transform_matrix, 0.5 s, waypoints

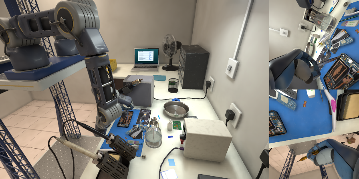R 506 -173 60, -61 72 -35, -11 -51 -85, 0, tips 20 36 102, 20 49 106, 4 39 102, -9 32 50. L 630 -43 81, 8 35 -93, -99 -7 -11, 0, tips 14 -31 91, 16 -43 92, 5 -37 60, -8 -34 53. Camera 813 -630 516, -21 87 -45, 98 20 -6
right matrix: 0.789 -0.106 -0.605 0.506 0.480 -0.508 0.715 -0.173 -0.383 -0.855 -0.350 0.060; gripper: 0.000; thumb: 0.020 0.036 0.102; index: 0.020 0.049 0.106; middle: 0.004 0.039 0.102; ring: -0.009 0.032 0.050
left matrix: 0.105 -0.991 0.083 0.630 -0.935 -0.070 0.347 -0.043 -0.338 -0.114 -0.934 0.081; gripper: 0.000; thumb: 0.014 -0.031 0.091; index: 0.016 -0.043 0.092; middle: 0.005 -0.037 0.060; ring: -0.008 -0.034 0.053

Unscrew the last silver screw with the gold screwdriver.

right thumb: 0.016 0.041 0.100; index: 0.019 0.041 0.103; middle: 0.005 0.041 0.103
left matrix: 0.105 -0.991 0.083 0.632 -0.935 -0.070 0.347 -0.042 -0.338 -0.114 -0.934 0.080; thumb: 0.015 -0.032 0.090; index: 0.016 -0.040 0.091
